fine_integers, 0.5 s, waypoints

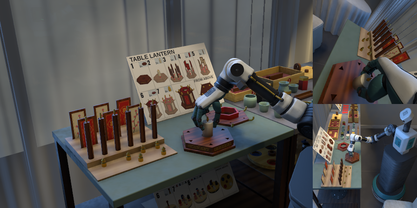R 507 -307 72, 1 0 -100, 76 66 0, 31, tips 16 22 124, 24 68 125, 6 68 125, -10 43 56, -22 42 50. Base. Camera 77 799 611, 47 -81 -36, -87 -48 -5
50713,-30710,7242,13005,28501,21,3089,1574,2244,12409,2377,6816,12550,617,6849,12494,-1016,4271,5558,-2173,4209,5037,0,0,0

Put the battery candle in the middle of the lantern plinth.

50713,-30710,7042,13006,28487,39,3787,1571,1752,12424,2416,7247,12563,618,7290,12511,-1029,4295,5521,-2124,4165,5123,23,-1,7
